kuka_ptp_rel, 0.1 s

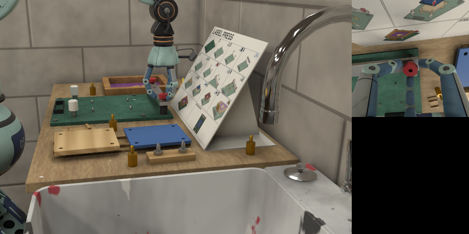R joints -2 27 101 -1 44 129, 486 18 75, 0 0 -100, -59 -81 0, 39, tips 0 -28 146, 24 14 146, -24 13 147. Torso joints 268. Base. Camera 266 -1184 391, 20 93 -30, 98 -21 1

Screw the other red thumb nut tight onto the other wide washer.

PTP_REL {A1 0.01, A2 0.03, A3 -0.07, A4 -0.03, A5 0.00, A6 -12.84}
GRIP(40.7)
